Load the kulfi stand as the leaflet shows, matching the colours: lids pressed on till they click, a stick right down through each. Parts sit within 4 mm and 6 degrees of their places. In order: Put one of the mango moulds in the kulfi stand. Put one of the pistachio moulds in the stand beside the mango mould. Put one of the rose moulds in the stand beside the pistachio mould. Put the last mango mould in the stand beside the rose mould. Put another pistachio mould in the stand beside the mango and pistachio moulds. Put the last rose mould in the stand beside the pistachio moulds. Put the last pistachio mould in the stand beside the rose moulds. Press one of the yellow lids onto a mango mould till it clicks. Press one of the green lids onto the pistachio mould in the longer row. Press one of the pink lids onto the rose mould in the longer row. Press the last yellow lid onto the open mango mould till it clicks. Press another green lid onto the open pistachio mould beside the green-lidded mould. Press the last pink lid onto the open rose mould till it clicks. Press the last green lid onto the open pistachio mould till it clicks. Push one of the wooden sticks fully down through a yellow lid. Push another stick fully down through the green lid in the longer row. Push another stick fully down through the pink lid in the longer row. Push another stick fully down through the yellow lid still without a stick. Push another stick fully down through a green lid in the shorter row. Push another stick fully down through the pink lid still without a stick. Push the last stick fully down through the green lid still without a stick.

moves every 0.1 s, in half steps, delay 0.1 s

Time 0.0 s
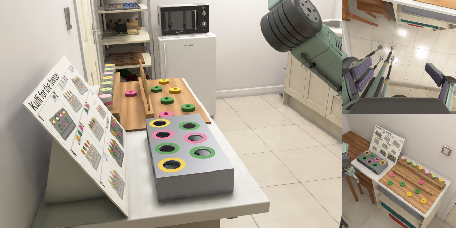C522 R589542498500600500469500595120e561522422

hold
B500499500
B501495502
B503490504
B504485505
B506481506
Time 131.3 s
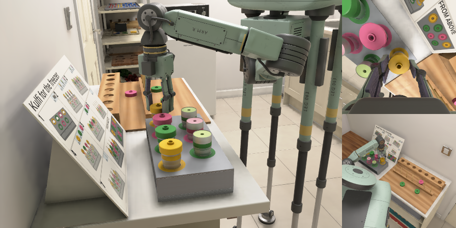C522 R487580465500600500415500552050e573546455

hold
hold
hold
hold
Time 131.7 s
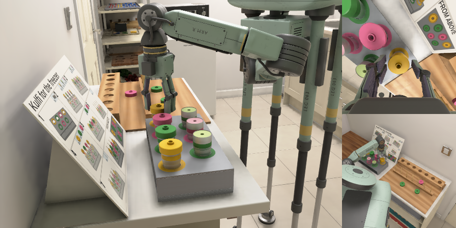C522 R487580465500600500415500552063e573546455

R500484500
R501468501
R505466512
R509474524
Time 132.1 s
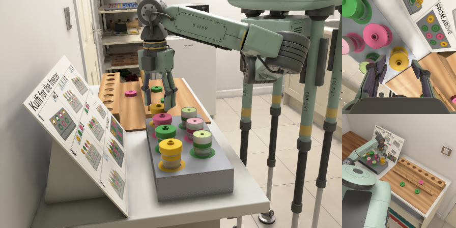C522 R487576465500600500415500552063e573544455

R520486547
R530498570
R538508588
R540516599
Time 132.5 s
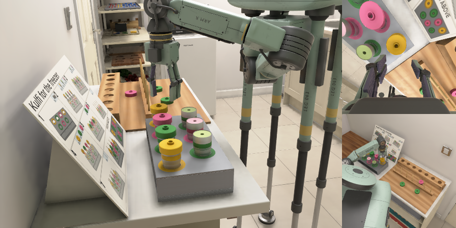C522 R492573477499600499415500552063e575542456

R539520606e510488505
R530520606e498484507
R520520610e480480511
R510520611e463478513
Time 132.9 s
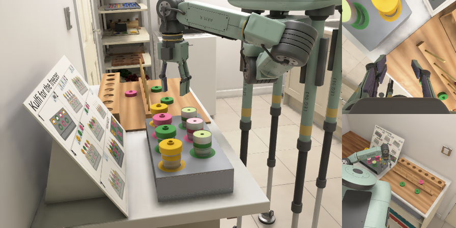C522 R500578499499600499415500552063e577539457

R497520612e433492510
R485520613e412502511
R475522611e392514516
R471520604e392514524
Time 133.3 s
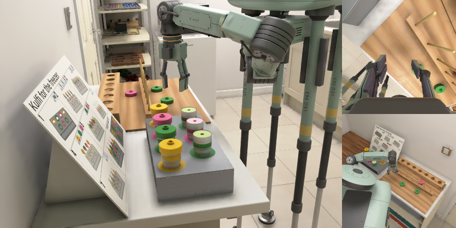C522 R498582523500600499415500552063e564536460

R471520595
R474518584e417506534
R479516563e427522524
R486518543e450522517
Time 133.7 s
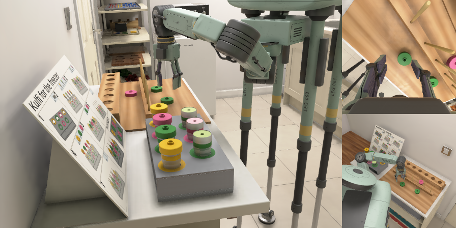C522 R493586542500600499415501552063e543537467

R492524524e474514508
R497528508e492512500
R499522501
R500514500
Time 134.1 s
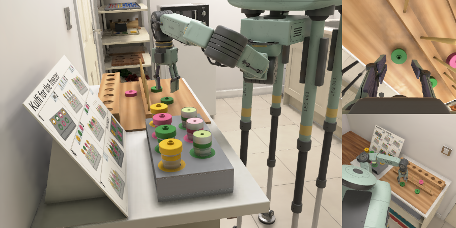C522 R491591547500600500415500552063e536541469

R500506500
hold
hold
R500512500
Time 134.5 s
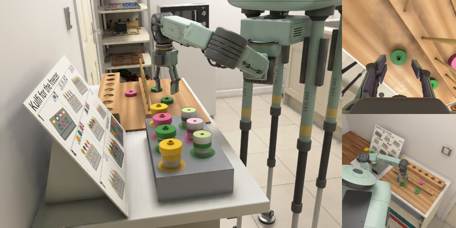C522 R491592547500600500415500552063e535542469

R500526497501502499500
R500536497
R500540500500500500500
R500532500
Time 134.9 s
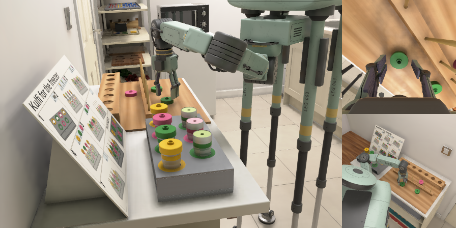C522 R491598546500600500415500553063e535544468

R500522500500500500477
R500510500
R500506500
hold
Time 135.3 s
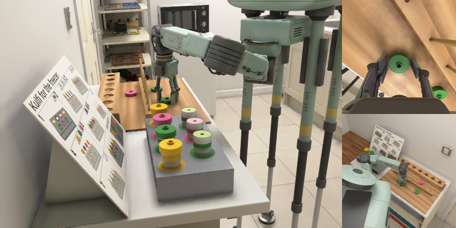C522 R491602546500600500415500553056e535546467

hold
hold
hold
hold
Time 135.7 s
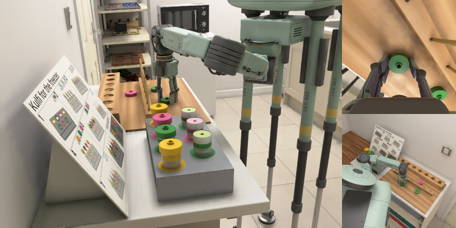C522 R491602546500600500415500553050e535546467

R500484500
R501468499
R503464492
R504468480
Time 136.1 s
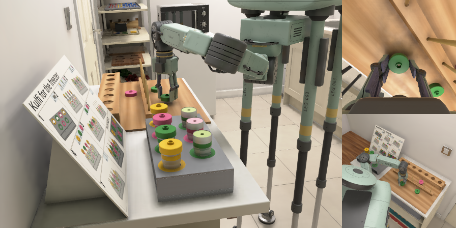C522 R491598546500600500415500553050e535545467

R506470456
R512470434
R516466414
R518466404
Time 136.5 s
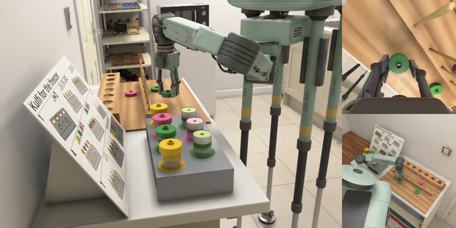C522 R493591535500600501415500553049e543545463

R518468396
R518468393e590496476
R518470396e591480486
R519468395e587484490
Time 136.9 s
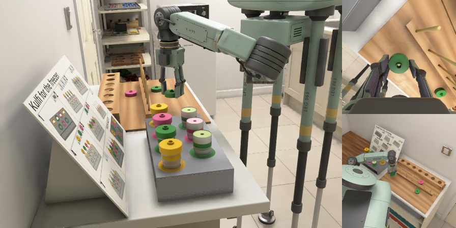C522 R497584513500600501415500553049e560548456

R521470393e584480499
R518472396e572484501
R519470395e561494501
R519472395e558482509
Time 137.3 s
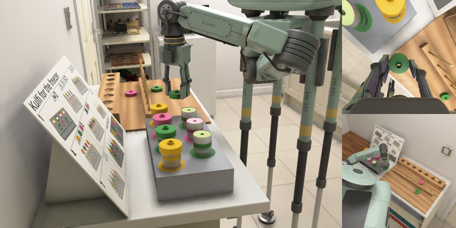C522 R501578491500600501415500553049e578544455

R519472395e551480510
R518470393e535492506
R517472394e523504501
R518474396e521488508
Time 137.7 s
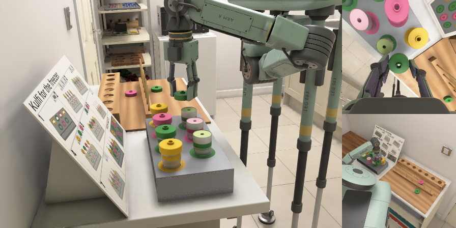C522 R505571468500600501415500553049e588542456

R518472396e518474513
R519472395e510480510
R517476392e497492503
R517478392
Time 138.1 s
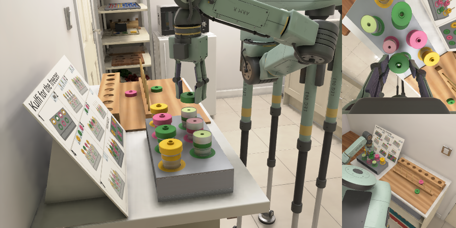C522 R509565446500600501415500553049e592539458

R515482399
R513488408
R513498423
R508508441
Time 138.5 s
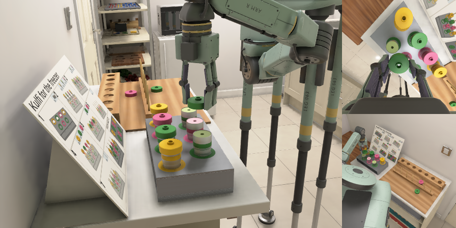C522 R513562425500600501415500553049e588539458

R503524465
R499538487
R500542497
R500538500
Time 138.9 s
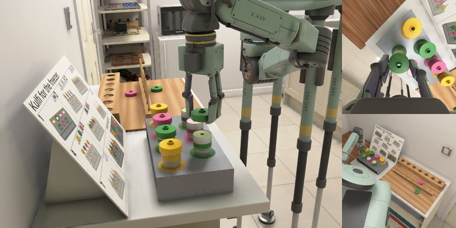C522 R514568418501600500415501553049e587541457

R499528501
R499516501
R499506501
hold
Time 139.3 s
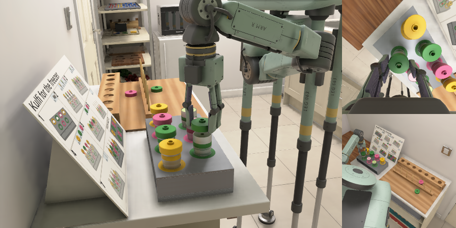C522 R514573418501600500415500553049e589544456

hold
R500512500
R500524500
R500528500
R500526500
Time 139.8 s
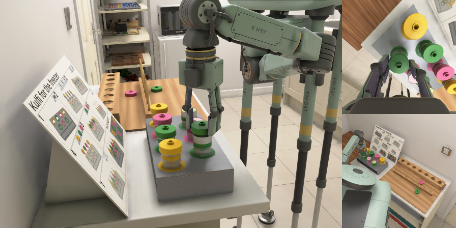C522 R514575418500600500415500553049e590546455

R500522500e508504500
R500522500e508496503
R500522500e510494505
R500528500e507498502
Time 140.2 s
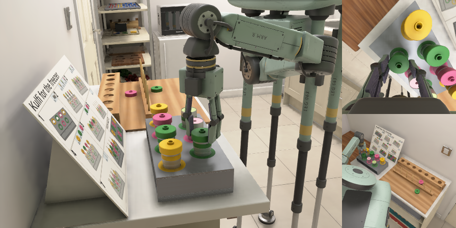C522 R514579418500600500415500553049e591546455

R499528499503500500500e506504500
hold
R499508499
R500496500
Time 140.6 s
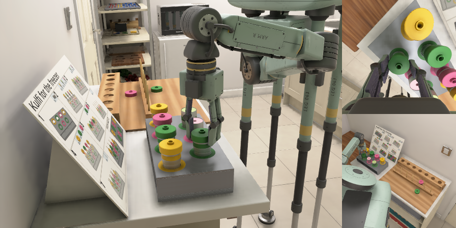C522 R514581418500600500415500553049e592545456

R500488500
R500482500
R500486500
R500494500
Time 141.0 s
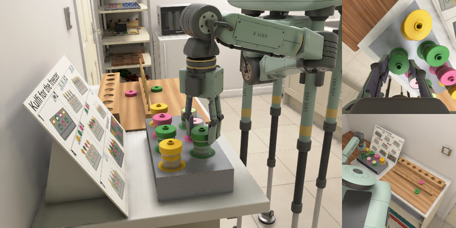C522 R514579418500600500415500553049e592544456

R500498500
hold
hold
hold
R500510500
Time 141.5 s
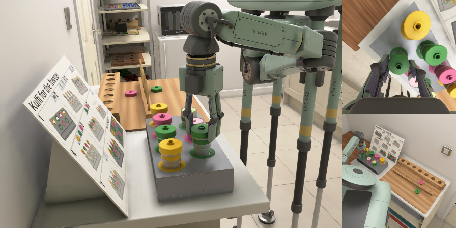C522 R514578418500600500415500553049e592544456

R500518500
R500514500
R500504500500500500514
hold
